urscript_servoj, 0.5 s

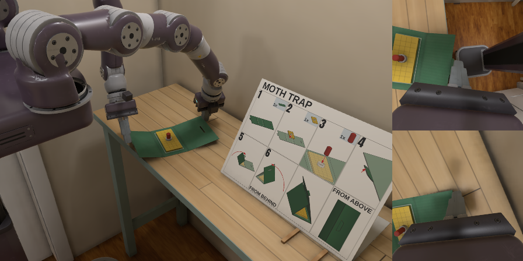R joints -12 96 -4 48 39 33 86, 595 0 26, 13 38 -92, 96 -28 2, 0. L joints -11 48 57 81 94 31 -11, 294 28 43, -15 -49 -86, -96 28 1, 0. Torso joints 902. Base. Camera -108 -844 695, 51 66 -55, 78 -62 -1
servoj([-0.2051, 1.6767, -0.0709, 0.8419, 0.6761, 0.5812, 1.5092]) # right
rq_move(255) # right
servoj([-0.1902, 0.8324, 0.9944, 1.4150, 1.6393, 0.5375, -0.1867]) # left
rq_move(255) # left
set_torso([0.902])
set_base([0.000, 0.000, 0.0000])

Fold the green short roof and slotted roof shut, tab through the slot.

servoj([-0.2054, 1.6761, -0.0703, 0.8435, 0.6758, 0.5828, 1.5106]) # right
servoj([-0.1769, 0.8527, 1.0388, 1.3776, 1.6759, 0.5389, -0.2443]) # left
set_base([0.000, 0.000, -0.0002])
